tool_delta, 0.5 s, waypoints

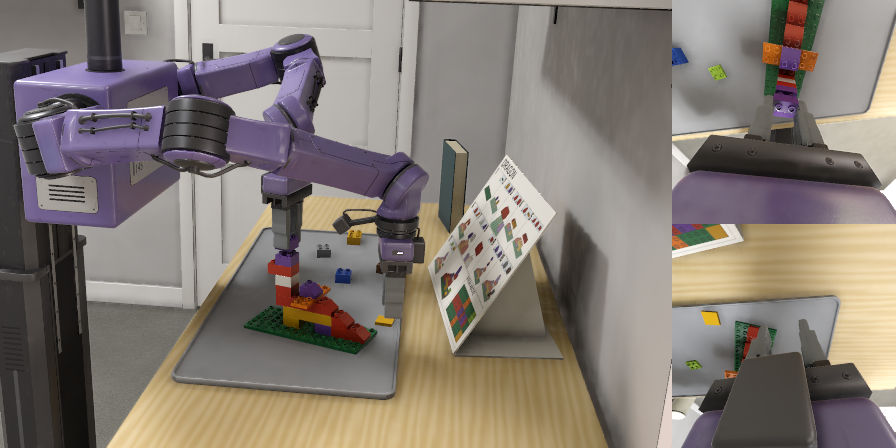R 109 542 1256, 0 100 0, 1 0 -100, 42. L -72 480 1396, 0 100 1, -44 1 -90, 31. Base. Camera 655, 1 31 95, 100 -3 0

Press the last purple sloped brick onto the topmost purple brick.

R499499500 L503501504500500499490 B500500500
